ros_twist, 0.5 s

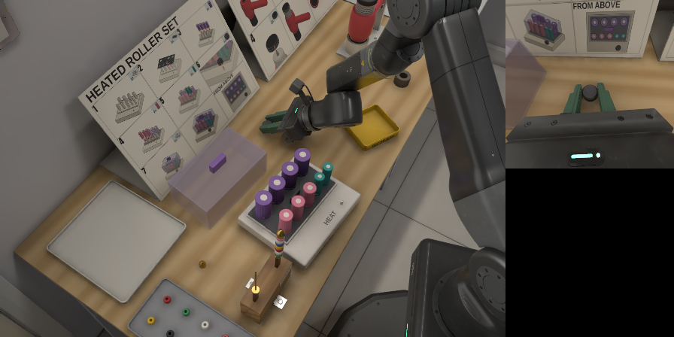R 550 -377 19, 79 -13 -60, -16 -99 0, 27. Base. Camera 382 358 943, 15 -53 -83, -96 -27 0

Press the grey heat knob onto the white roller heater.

twist: {linear: {x: -0.062, y: 0.055, z: 0.133}, angular: {x: 0.00, y: 0.00, z: 0.02}}
gripper: {position: 0.000}
cmd_vel: {linear: {x: 0.000, y: 0.000}, angular: {z: 0.000}}
